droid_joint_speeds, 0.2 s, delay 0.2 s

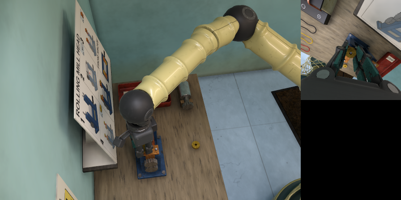R joints 133 57 58 87 -68 -96 -151, 756 -470 212, 0 1 -100, -6 -100 -1, 25. Torso joints 416. Camera 898 -49 1143, -22 -51 -84, -89 45 -4

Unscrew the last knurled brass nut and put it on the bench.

[0.03, -0.02, 0.00, -0.02, 0.02, -0.03, -0.01, 0.86, 0.000]
